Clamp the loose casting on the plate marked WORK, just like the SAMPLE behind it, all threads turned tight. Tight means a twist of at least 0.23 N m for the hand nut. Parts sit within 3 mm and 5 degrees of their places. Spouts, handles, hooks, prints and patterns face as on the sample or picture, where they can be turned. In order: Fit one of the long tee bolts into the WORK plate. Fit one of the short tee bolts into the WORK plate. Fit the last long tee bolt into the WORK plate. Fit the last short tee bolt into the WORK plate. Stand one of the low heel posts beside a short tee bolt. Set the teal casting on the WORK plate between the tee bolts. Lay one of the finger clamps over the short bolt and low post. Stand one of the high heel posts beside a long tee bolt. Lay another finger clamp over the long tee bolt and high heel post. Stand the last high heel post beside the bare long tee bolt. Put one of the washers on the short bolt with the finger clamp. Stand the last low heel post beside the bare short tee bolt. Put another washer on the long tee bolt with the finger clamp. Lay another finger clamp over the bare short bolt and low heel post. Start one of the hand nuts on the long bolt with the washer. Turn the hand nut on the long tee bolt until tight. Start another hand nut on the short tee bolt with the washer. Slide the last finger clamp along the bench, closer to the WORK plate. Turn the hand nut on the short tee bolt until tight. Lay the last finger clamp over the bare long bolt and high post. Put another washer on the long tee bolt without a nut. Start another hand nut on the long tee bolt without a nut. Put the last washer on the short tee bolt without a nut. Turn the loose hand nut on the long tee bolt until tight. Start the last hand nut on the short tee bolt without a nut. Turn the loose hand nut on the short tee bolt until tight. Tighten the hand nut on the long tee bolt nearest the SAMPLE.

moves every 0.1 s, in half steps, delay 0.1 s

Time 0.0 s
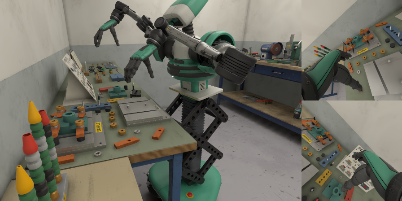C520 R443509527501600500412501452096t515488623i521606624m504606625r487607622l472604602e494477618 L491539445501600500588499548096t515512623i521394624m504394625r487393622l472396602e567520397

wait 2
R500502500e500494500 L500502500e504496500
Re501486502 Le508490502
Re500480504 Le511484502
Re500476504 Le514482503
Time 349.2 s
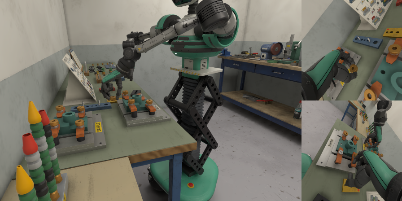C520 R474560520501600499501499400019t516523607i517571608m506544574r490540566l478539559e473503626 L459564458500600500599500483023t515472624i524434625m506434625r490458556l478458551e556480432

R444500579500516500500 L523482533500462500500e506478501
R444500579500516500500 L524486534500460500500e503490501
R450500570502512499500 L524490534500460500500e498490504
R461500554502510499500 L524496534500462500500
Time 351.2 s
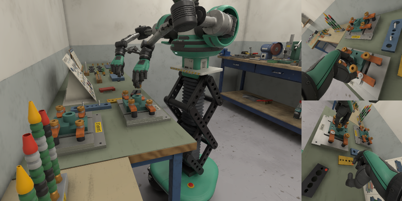C520 R456560545501600499486499401019t516523607i517571608m506544574r490540566l478539559e488492645 L488561497500600500528500596023t515472624i524434626m506434625r490458556l478458551e534482452

L510508515500484500500
L506510506502492499500
L503508501502496499500
L502506499
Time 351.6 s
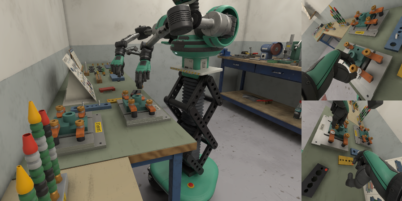C520 R456560545501600499486499401019t516523607i517571608m506544574r490540566l478539559e488492645 L489563499501600500520500598023t515472624i524434626m506434625r490458556l478458551e532484454

L500502500
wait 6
L502498499
hold
hold
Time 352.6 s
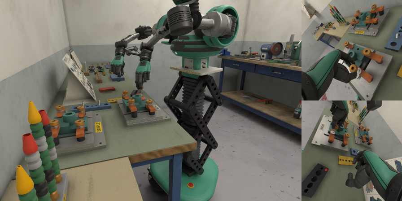C520 R456560545501600499486499401019t516523607i517571608m506544574r490540566l478539559e488492645 L490563498501600500520500598023t515472624i524434626m506434625r490458556l478458551e532484454

hold
L503510501498500501500
L506520501
L504524502
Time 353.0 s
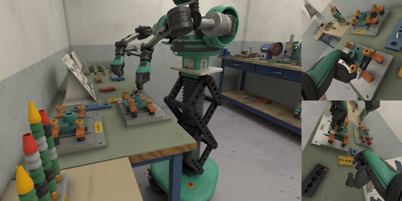C520 R456560545501600499486499401019t516523607i517571608m506544574r490540566l478539559e488492645 L490565499500600500520500598023t515472624i524434626m506434625r490458556l478458551e532486454

L500524500e494506509
L500520500
L502512499
L500508500
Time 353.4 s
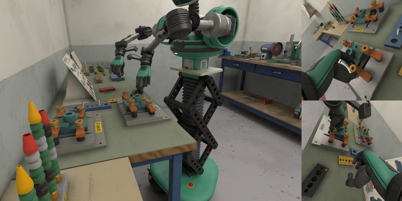C520 R456560545501600499486499401019t516523607i517571608m506544574r490540566l478539559e488493645 L490569499500600500520500598023t515472624i524434626m506434625r490458556l478458551e531487455

L500508500
hold
hold
hold
Le507530488
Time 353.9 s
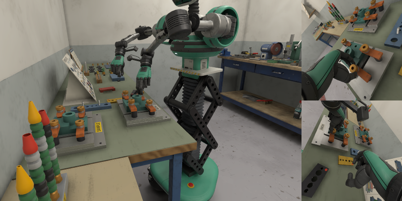C520 R456560545501600499486499401019t516523607i517571608m506544574r490540566l478539559e488492645 L490570499500600500520500598023t515472624i524434626m506435625r490458556l478458551e531488456

Le514562481
Le520574480
L502500499e520572487
Le522572493
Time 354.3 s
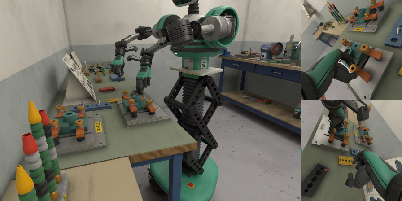C520 R456560545501600499486499401019t516523607i517571608m506544574r490540566l478539559e488493645 L490570499500600500520500598023t515472624i524434626m506434625r490458556l478458551e534502452

L502500499e522568498
L501500497500510500500e516534495
L497500499500530500500e511492484
L497500499500556500500
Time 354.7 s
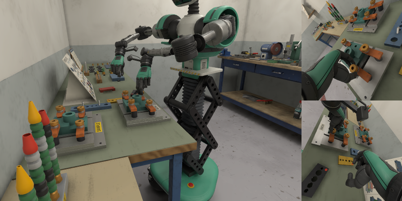C520 R456560545501600499486499401019t516523607i517571608m506544574r490540566l478539559e488493645 L490570499500600500523500597023t515472624i524434626m506434625r490458556l478458551e538510451

L499500498500584500500
L501500497500602500500e546448439
L501500497500606500500
L500500500500606500500e565450439
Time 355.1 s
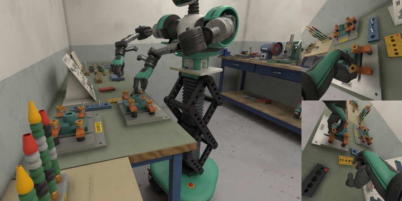C520 R456560545501600499486499401019t516523607i517571608m506544574r490540566l478539559e488492645 L490571498501600500572500569023t516472624i523434626m506435625r490458556l478458551e544502441

L500500500500608500500
L502500499500608500500t499489497i500506498m500504499e562454460
L502502499499608498500
L502502499502596499500e517438494
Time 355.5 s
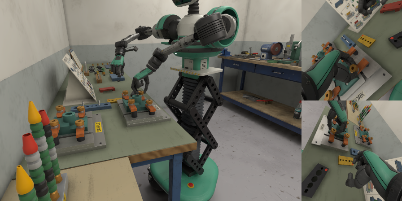C520 R456560545501600499486499401019t516523607i517571608m506544574r490540566l478539559e488492645 L490571499501600499599499486022t516472624i524434625m506434625r490458556l478458551e559489429

L499500498503568501500
L497500499502548499500
L500500500502542499500
L500500500502540499500e480456520
